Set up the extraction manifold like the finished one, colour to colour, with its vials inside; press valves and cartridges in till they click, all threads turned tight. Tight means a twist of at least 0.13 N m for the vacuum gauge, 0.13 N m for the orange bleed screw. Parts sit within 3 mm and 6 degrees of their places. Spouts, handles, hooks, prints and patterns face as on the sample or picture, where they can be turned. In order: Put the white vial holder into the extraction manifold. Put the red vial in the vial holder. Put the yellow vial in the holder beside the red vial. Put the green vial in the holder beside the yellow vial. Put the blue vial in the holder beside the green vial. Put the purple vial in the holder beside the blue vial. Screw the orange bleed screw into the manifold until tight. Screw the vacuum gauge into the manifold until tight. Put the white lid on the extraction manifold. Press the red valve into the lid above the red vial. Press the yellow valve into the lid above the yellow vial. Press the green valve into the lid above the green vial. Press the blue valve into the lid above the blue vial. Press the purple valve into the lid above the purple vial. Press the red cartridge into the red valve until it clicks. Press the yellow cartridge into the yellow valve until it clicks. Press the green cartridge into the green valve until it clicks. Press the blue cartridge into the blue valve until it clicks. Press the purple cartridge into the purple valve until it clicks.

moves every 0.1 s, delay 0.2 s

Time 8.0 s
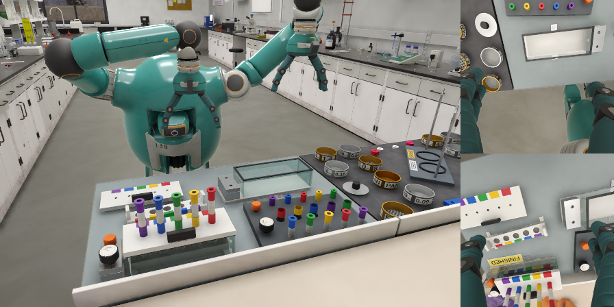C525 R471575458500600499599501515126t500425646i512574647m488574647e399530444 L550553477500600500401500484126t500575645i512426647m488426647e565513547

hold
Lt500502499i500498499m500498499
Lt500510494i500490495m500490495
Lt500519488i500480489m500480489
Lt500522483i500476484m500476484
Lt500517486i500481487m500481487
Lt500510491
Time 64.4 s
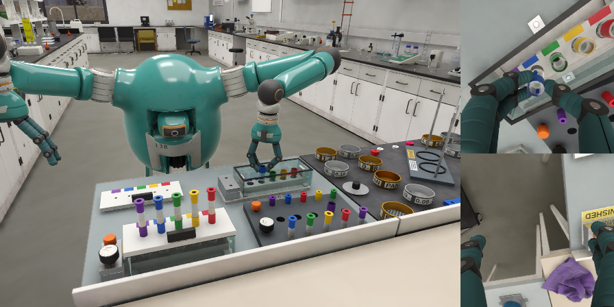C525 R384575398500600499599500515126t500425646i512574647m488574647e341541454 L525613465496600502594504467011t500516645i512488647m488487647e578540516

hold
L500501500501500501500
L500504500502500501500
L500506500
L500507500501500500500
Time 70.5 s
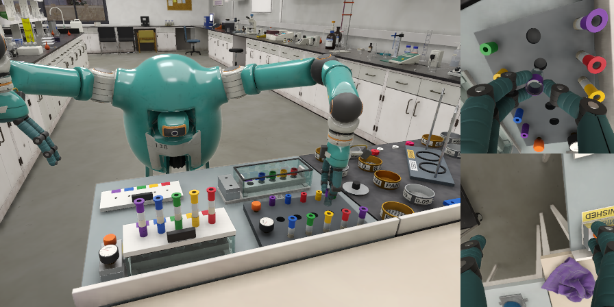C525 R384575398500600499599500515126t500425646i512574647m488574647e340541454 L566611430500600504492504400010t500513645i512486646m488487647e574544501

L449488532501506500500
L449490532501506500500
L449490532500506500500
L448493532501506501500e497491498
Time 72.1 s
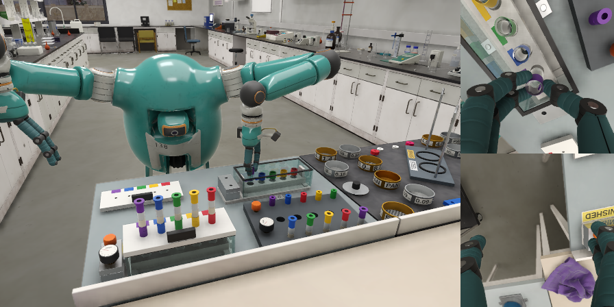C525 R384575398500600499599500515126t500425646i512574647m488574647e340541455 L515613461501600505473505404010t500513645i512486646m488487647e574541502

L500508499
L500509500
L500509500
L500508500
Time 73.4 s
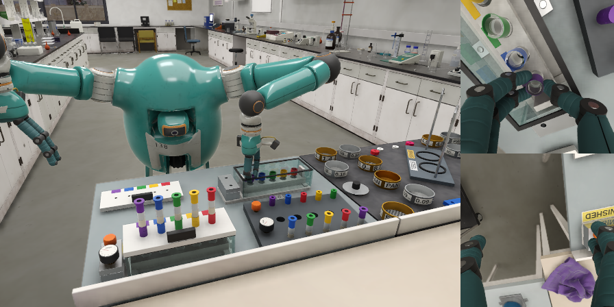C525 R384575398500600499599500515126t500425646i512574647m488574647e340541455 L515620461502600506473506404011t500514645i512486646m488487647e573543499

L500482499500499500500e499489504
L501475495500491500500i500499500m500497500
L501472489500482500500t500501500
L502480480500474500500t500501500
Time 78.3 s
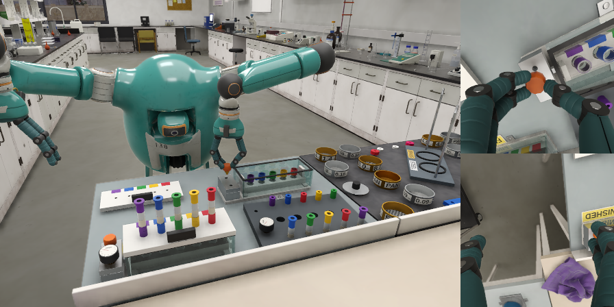C525 R384575398500600499599500515126t500425646i512574647m488574647e340541454 L497609462497600501598503481014t500516645i512485646m488485647e565534491

Lm500513495
L500500500
hold
L501501499499500501500
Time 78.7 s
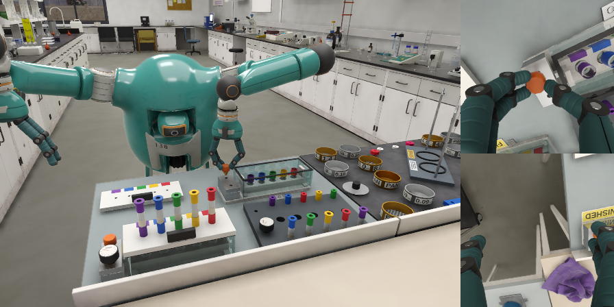C525 R384575398500600499599500515126t500425646i512574647m488574647e340541454 L496610463497600502598503481015t500516645i512484646m488485647e565535490

L502503498498500501500
L501504499
L500505500
L500506500
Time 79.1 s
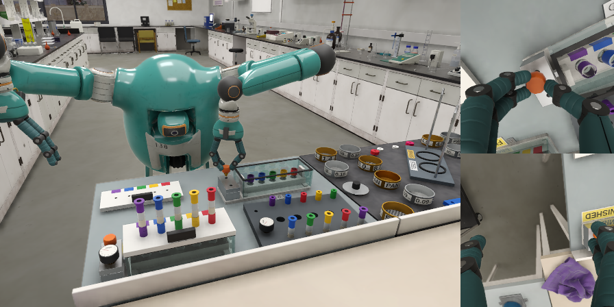C525 R384575398500600499599500515126t500425646i512574647m488574647e340541454 L497611463496600500598504481015t500516645i512484646m488485647e566535491

L500506500
L500505500
L500503500
L500502500t500484493i500512495
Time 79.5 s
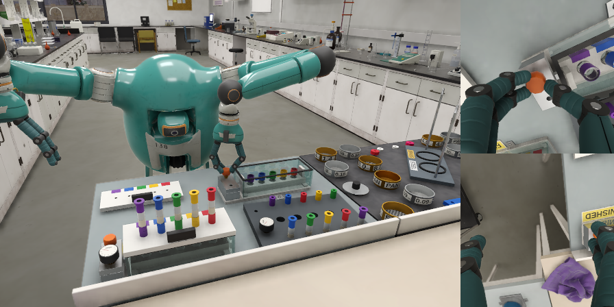C525 R384575398500600499599500515126t500425646i512574647m488574647e340541454 L497613463496600500598504481015t500516645i512484646m488485647e566537490

Lt500482492i500513495m500515494
Lt500480491i500515494m500516493
Lt500479490m500517493
L500502499500502500500
L500502499500513500500e500498500
L499502499500526500500
L499502499500540500500
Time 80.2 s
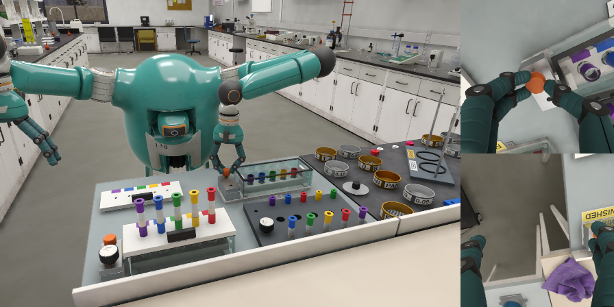C525 R384575398500600499599500515126t500425646i512574647m488574647e340541454 L497614463496600500597504478014t500516645i512485646m488485647e566537490

L499502499500552500500
L499502499500557500500e498504495
L498502499500557500500
L498502499500557500500e497502494
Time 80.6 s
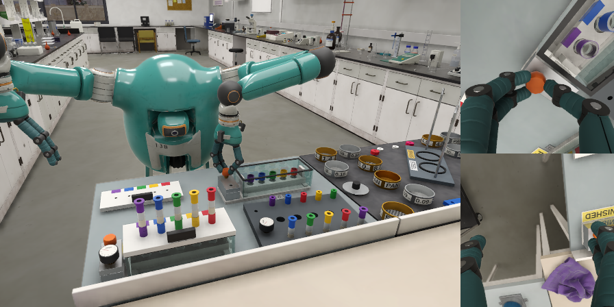C525 R384575398500600499599500515126t500425646i512574647m488574647e341541454 L497614462497600502565504424014t500516645i512485646m488485647e565538489

L498502500500557501500
L498502500500558501500
L498502501500558500500e498503495
L499502501499557500500
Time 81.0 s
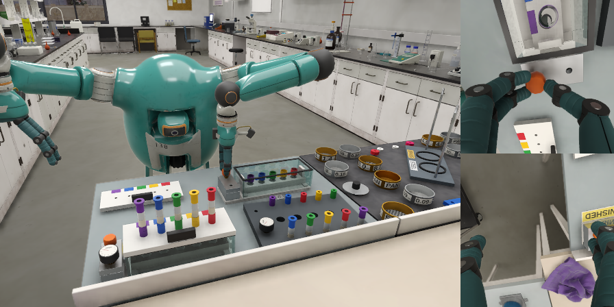C525 R384575398500600499599500515126t500425646i512574647m488574647e340541455 L496614462499600504497504400014t500516645i512485646m488485647e564539487

L499502501500557500500
L499502501500558501500e498502497
L499502501500558501500
L499502502500557500500
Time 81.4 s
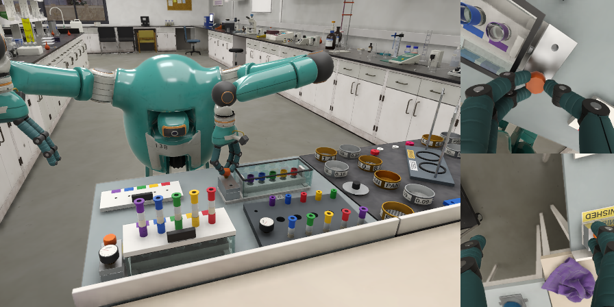C525 R384575398500600499599500515126t500425646i512574647m488574647e340541454 L496614463502600504423504436014t500516645i512485646m488485647e563541485

L500502502500557500500e500504499
L500502501500557501500
L501502501500558501500e503502503
L501502501500558500500
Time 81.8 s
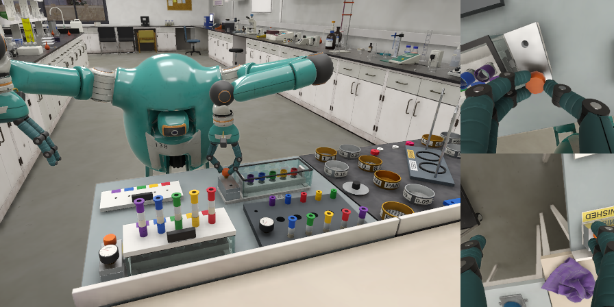C525 R384575398500600499599500515126t500425646i512574647m488574647e340541454 L496614463504600502401504515014t500516645i512484646m488485647e563541485

L501502501500558500500
L501502501500557500500e504502504
L501502500500557500500
L502502500500557500500
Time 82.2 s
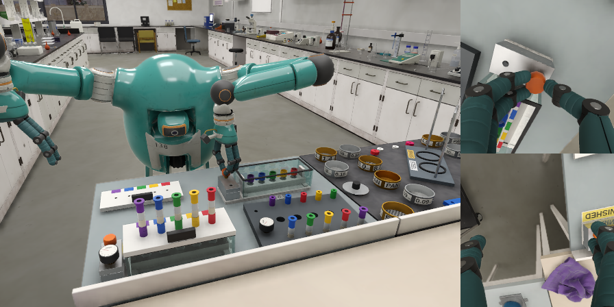C525 R384575398500600499599500515126t500425646i512574647m488574647e340541454 L496614463503600498456503590014t500516645i512485646m488485647e565542486

L502502500500558501500
L501502499500558500500e505502505
L501502499500555500500
L501502499500546500500
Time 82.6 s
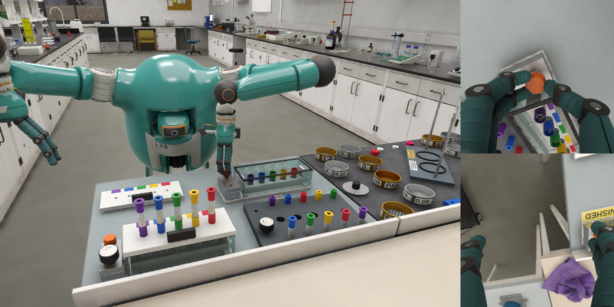C525 R384575398500600499599500515126t500425646i512574647m488574647e340541454 L496614463500600496528503596014t500516645i512485646m488485647e567544488

L501502499500535500500
L500502499501520500500
hold
L500502500500501500500
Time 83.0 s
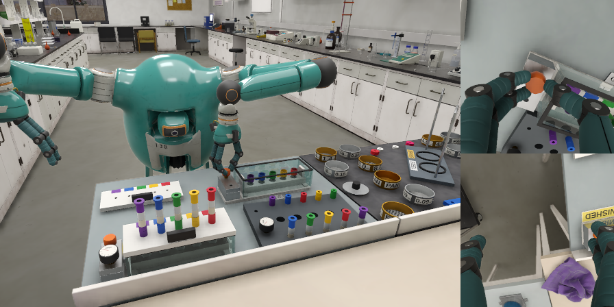C525 R384575398500600499599500515126t500425646i512574647m488574647e341541454 L497614463498600497583504556014t500516645i512485646m488485647e568545489

hold
hold
L500501500t500485493i500512495m500513495
L500500500t500495498i500504499m500504499
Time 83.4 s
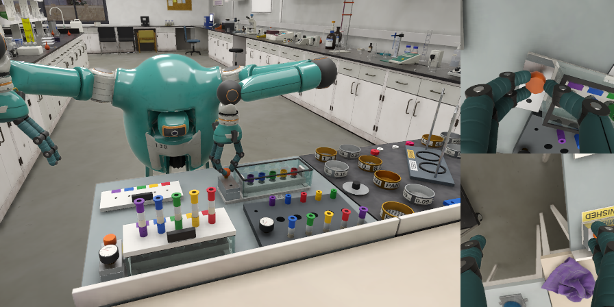C525 R384575398500600499599500515126t500425646i512574647m488574647e340541454 L497614463497600497586504551014t500516645i512485646m488485647e568545489

L500496500501500500500t500501500i500499500m500499500
L500492500502498500500t500502500i500498500m500498500
L499492500501487500500t500503500i500497500m500497500e498493500
L499496500500473500500t500504500i500496500m500496500e498493500
L499499501500458500500i500497500m500495500e497494499
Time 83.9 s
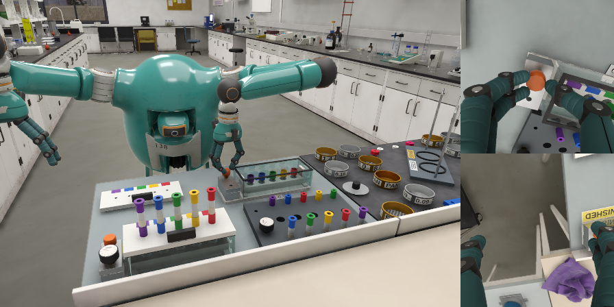C525 R384575398500600499599500515126t500425646i512574647m488574647e340541454 L497612463497600499584503554018t500518645i512483646m488483647e568545489

L499500501501447500500t500502500i500498500
L499500500501442500500t500501500
L499501500500441500500
L499500500500442499500e496495496
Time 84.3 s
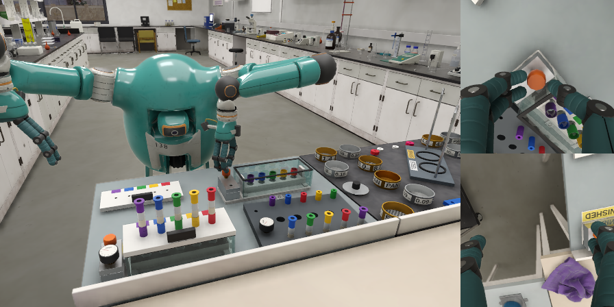C525 R384575398500600499599500515126t500425646i512574647m488574647e340541455 L496611463499600498532502595026t500522645i512479646m488479647e567542489

L499500500500441500500
L499499499500441500500e495494497
L499500500501441500500
L499500499500442500500
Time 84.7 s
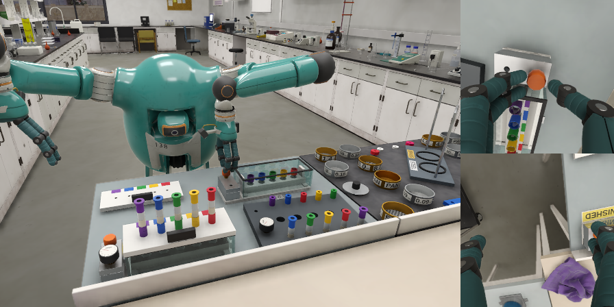C525 R384575398500600499599500515126t500425646i512574647m488574647e340541455 L496611463501600498448502585026t500522645i512479646m488478647e565541487

L500500499500442500500e498496499
L500500499500441500500
L500500499500441500500
L500501499501441500500e498495500
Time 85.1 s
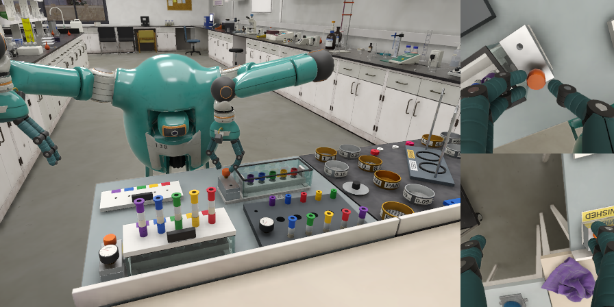C525 R384575398500600499599500515126t500425646i512574647m488574647e341541454 L496611463503600500401503515026t500522645i512479646m488478647e564539486

L501500499501441500500
L501499499500441499500
L501500499500442499500
L501500499500441500500e500495503
